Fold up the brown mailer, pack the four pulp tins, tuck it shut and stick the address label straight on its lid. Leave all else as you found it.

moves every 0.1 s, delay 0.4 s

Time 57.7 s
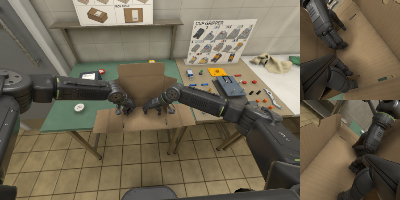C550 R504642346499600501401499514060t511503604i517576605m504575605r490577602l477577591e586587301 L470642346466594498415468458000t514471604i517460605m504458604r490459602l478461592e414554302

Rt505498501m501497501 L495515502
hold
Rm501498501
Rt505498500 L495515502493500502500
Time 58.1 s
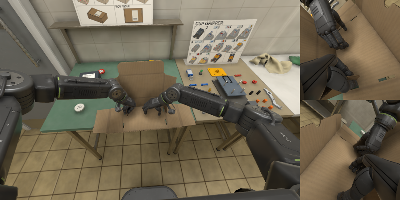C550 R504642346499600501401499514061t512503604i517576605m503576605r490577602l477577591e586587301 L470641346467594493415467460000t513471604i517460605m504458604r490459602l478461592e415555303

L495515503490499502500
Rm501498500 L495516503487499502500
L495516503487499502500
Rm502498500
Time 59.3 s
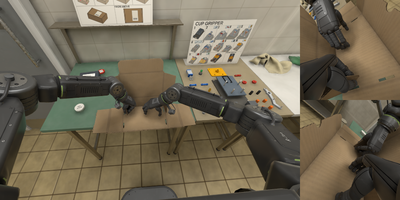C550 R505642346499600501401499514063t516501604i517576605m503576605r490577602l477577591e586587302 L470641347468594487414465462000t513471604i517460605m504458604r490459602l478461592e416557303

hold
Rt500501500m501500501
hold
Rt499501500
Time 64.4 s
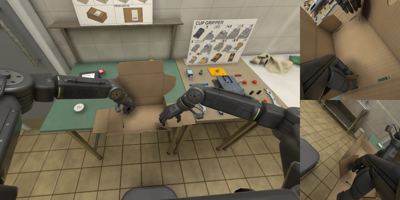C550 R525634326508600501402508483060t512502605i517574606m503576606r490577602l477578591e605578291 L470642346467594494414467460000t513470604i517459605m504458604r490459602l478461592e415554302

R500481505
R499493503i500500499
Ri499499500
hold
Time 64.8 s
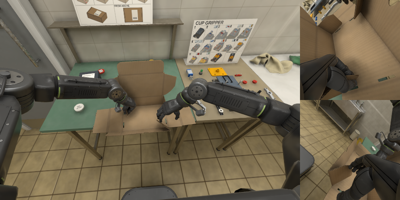C550 R523623326502600501400502491062t512502605i518577606m503576606r490577602l477578591e606575292 L470642346467594494415467460000t513470604i517459605m504458604r490459602l478461592e415554302

hold
hold
hold
R498502503
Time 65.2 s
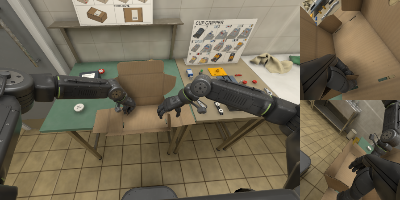C550 R523620327500600501400500494062t512502605i518577605m503576606r490577602l477578591e607573291 L470642346467594494414467460000t513470604i517459605m504458604r490459602l478461592e415554302

R498502504
hold
hold
hold
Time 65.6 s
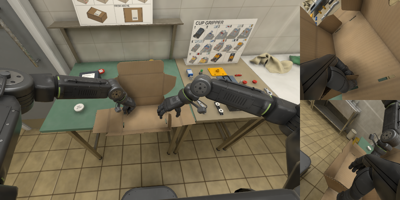C550 R523620327500600500400500494062t512502605i517577606m503576606r490577602l477578591e607573291 L470642346467594494414467460000t513470604i517459605m504458604r490459602l478461592e415554302

R513499504500505506500
R527498505500510512500
R539497507501514517500
R544498507501516519500
R543502505502516519500
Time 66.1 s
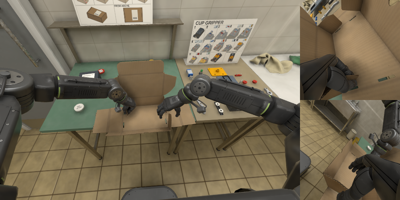C550 R523620328500600500400500494062t512502605i517577606m503576606r490577602l477578591e607573291 L470642346467594494414467460000t513470604i517459605m504458604r490459602l478461592e415554302

R541507502502517519500
R538515496503517518500
R535523491504518518500
R533529487505518517500
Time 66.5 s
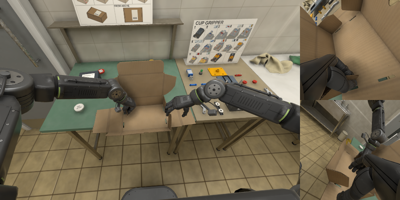C550 R532619329485599502401485506062t512502605i517577606m503576606r490577602l477578591e616572281 L470642346467594494415467460000t513470604i517459605m504458604r490459602l478461592e415554302

R531531485505518516500
R526530485505516513500
R519528487504514510500
R513525487504512508500
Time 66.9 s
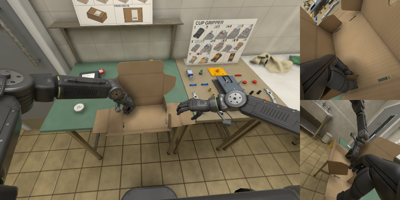C550 R544622328466593509409464522062t512502605i517577606m503576606r490577602l477578591e624569266 L470642346467594494414467460000t513470604i517459605m504458604r490459602l478461592e415554302

R511527485504513507500
R513533479505516508500e486547439
R514542476505520508500e474559427
R513552477505522508500e458568423
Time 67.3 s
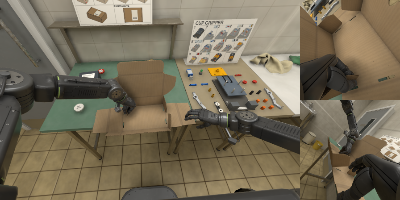C550 R552631323453586521422449535062t512502605i517577606m503576606r490577602l477578591e626569256 L470642346467594494415467460000t513470604i517459605m504458604r490459602l478461592e414554302

R509558484505522506500e444571433
R502560497504520505500e436569452
R495552510503518503500e437561474
R490535524501514502500e449547494
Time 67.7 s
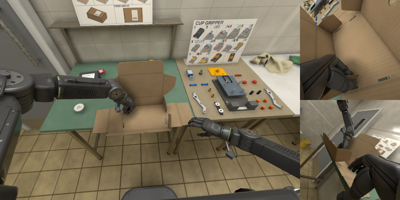C550 R556640318450580533433440543062t512502605i517577606m503576606r490577602l477578591e623582240 L470642346467594494414467460000t513470604i517459605m504458604r490459602l478461592e415554302

R489517530500510500500e464532506
R491506524
hold
R497500506
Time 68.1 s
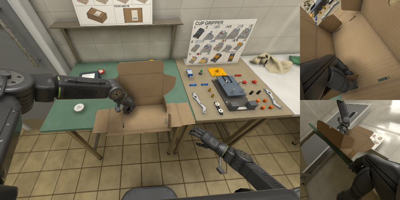C550 R558657316454574548448433553062t512502605i517577606m503576606r490577602l477578591e606604223 L470642346467594494415467460000t513470604i517459605m504458604r490459602l478461592e415554302

hold
hold
hold
R503480503498498499500
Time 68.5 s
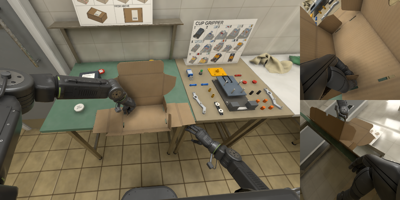C550 R556661323457574552453433557062t512502605i517577606m503576606r490577602l477578591e597612224 L470642346467594494415467460000t513470604i517459605m504458604r490459602l478461592e415554302

R506461505497494498500t500497500i500502500m500503500r500502500l500502499
R505450511495488496500
R502451518494484495500t500496500i500504500m500504500r499504500l500503499e555452541
R498458521493483495500t500497500m500504500r499505500l500504498e547454549
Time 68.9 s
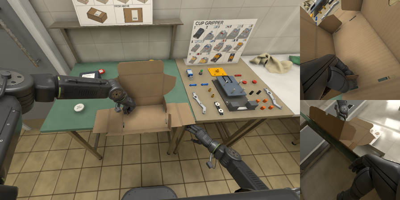C550 R556661323458574552453433557062t512502605i517577606m503576606r490577602l477578591e597612224 L470642346467594494415467460000t513470604i517459605m504458604r490459602l478461592e415554302

R495465521493487497500t500497500i500504500m500506500r499506500l500505498e535460545
R490476514493497501500m500506499r500503500
R486487507493508505500t500497500i500503500m499507499r500502500l499504498
R482494501492516508500m499507499
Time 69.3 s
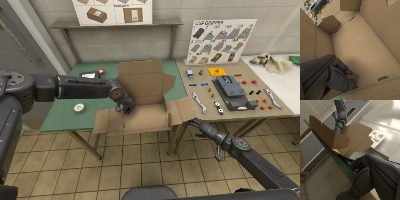C550 R557647326455578543444438554068t512499605i517580606m504578606r490580602l477579590e610601230 L470642346467594493415467459000t514470604i517459605m504458604r490459602l477461592e415554302

R480499498492519509500t500497500i500503500m499508499r500503500l499503499
R479500498492521509500
R478500498493521510500t500497499i500502499m500505499r500503500l500504498
R478500499493521510500l500502499
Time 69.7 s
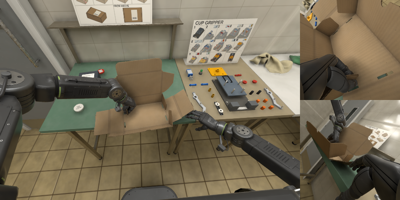C550 R555640329453581536443441557076t512495605i517584606m504583605r489584602l477583588e618591240 L470642346467594493415467459000t514470604i517458605m504458604r490459602l477461592e415554302

R479500498493520509500
R484500499494515506500
Ri501504499m500499500
Ri501505498m500498500
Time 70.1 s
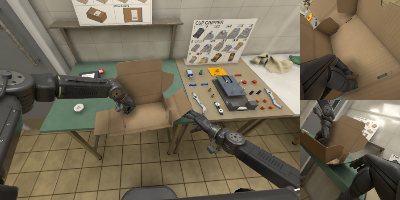C550 R549639328453579540464442573081t512493604i517584606m503590605r489587602l476586587e617593238 L470642346467594492415467459000t514470604i517458605m504458604r490459602l477461592e415554302

Ri501506498m500497501
Ri501506498m500497501
hold
R498500501500500501500i502507497m500499500r500501500
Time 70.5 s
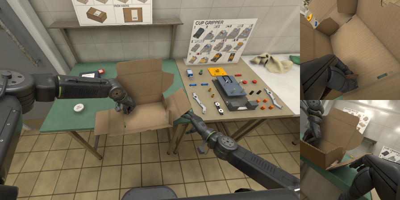C550 R544639328454578543480444580081t512491604i517583606m503591604r489588602l476587587e615596237 L470642346467594492415467459000t514470604i517458605m504458604r490459602l477461592e415554302

R496499503499503506500
R493497505498507512500t501499500i502507498m500501500r500501500l500501499
R490496506497510516500
R488495507497511519500i501506498
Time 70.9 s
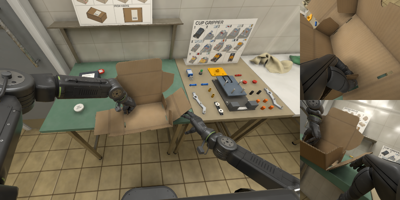C550 R544639328454578543480444581081t512491604i517586605m503588605r489588602l476587587e615596237 L470642346467594492415467459000t514470604i517458605m504458604r490459602l477461592e415554302

R488495507497512519500t500499500m500501500r500501500
R487495507498512519500i500502499
R485494503500514517500
R482494498503516514500i500501500
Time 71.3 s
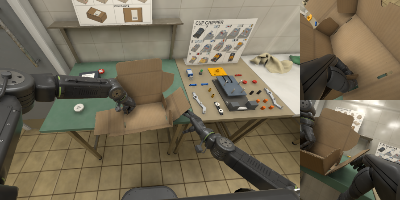C550 R542638329447572545496445583081t513490603i518592603m503589605r489589602l477585587e610602233 L470642346467594492415467459000t514470604i517458605m504458604r490459602l477461592e415554302

R480494494505518512500i500501500
R479493492506519509500t500501500i501500500
R479488494506514507500e425521464
R480482499506508505500t500499500e449513481
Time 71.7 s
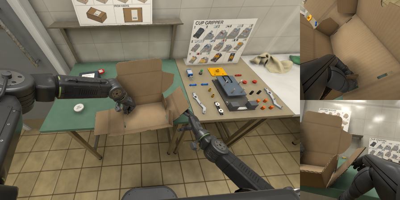C550 R538636331440562551516447583081t513490603i518591604m503589605r489590602l477585587e602609229 L470642346467594492415467459000t514470604i517458605m504458604r490459602l477461592e415554302

R481475512506498503500t500499500i501500500
R483472523506491502500
R488478523504490501500
hold
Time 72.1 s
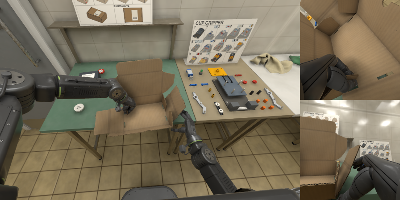C550 R533633329445553565536445575081t513491603i517590604m503589605r489590602l477585587e580618216 L470642346467594492415467459000t514470604i517458605m504458604r490459602l477461592e415554302

Rt502503501
R497498503501499499500t502504502
Rt502505502i502502499
Rt502505502
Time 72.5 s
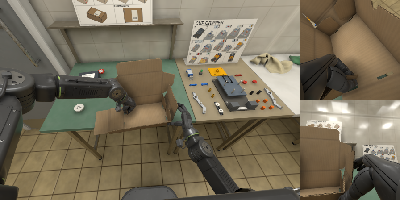C550 R528625334439547564532441574081t511487602i517589604m503589605r489590602l477585587e580620222 L470642346467594492415467459000t514470604i517459605m504458604r490459602l477461592e415554302

Rt503506502
hold
hold
hold
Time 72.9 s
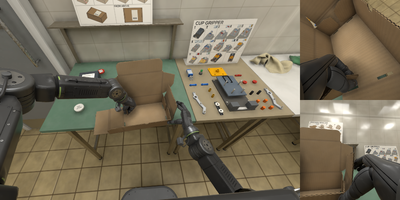C550 R528624335439547563531440574081t512487602i518588605m503589605r489590602l477586587e583620225 L470642346467594492415467459000t514470604i517459605m504458604r490459602l477461592e415554302

R497500500502497499500t502507502i500501499m500498500r500498500l499500500
R496500499504495497500t501507502i500498500m500497500l500498501
R494500498506492496500t500510502m500499500r500493500l500497502
R493500498507491496500t500511503i500497501m500499501
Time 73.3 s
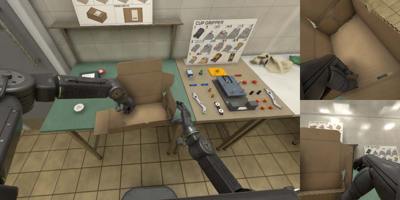C550 R528624335439547563531440574081t513490603i518587605m503589605r489590602l477586587e583620225 L470642346467594492415467459000t514470604i517459605m504458604r490459602l477461592e415554302

R493499498508491495500t500511502
R494499498508491495500i500499500m500499500
R494499498508491495500
R493499498508491495500
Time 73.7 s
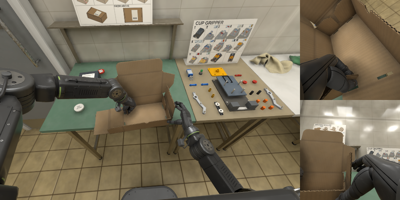C550 R527624334436546562525436573079t513494604i518584606m503587605r489585602l477583589e583620225 L470642346467594492415467459000t514470604i517459605m504458604r490459602l477461592e415554302

R493500498507491494500
R492500498507491492500m500499500
R491501499507492487500
R490501499508492483500r500499500
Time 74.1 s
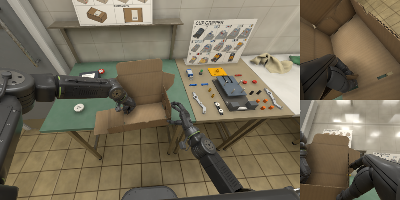C550 R525624333433544559515429569071t512500606i517581607m503586605r489583602l477583589e582620224 L470642346467594492415467459000t514470604i517459605m504458604r490459602l477461592e415554302

R489501500508492481500i501501500l500499500
R489501500507492480500t500502500
R488502500505490480500
R488503501503489479500
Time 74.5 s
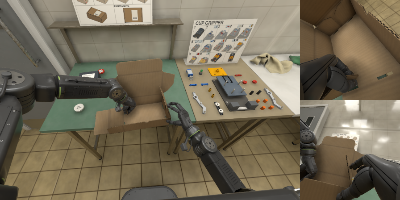C550 R523624332432546557501423564069t512502606i516580607m503586605r489583602l477583589e582620226 L470642346467594493415467459000t514470604i517459605m504458604r490459602l477461592e415554302

R489504501500488479500
R491505501499488479500t500503500e554445570
R493507501496489480500
R495509502493491480500m500499500r500499500
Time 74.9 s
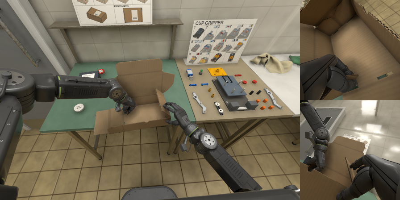C550 R520624332437556555479421557069t513502606i516582606m503586605r489582602l477582589e592616233 L470642347467594493415467459000t514470604i517459605m504458604r490459602l477461592e415554302

R496510503490492480500l500499501
R498511503489493479500i501498500
R501509503490491480500m500499500r500499500e506445552
R504506502492488482500e503444546
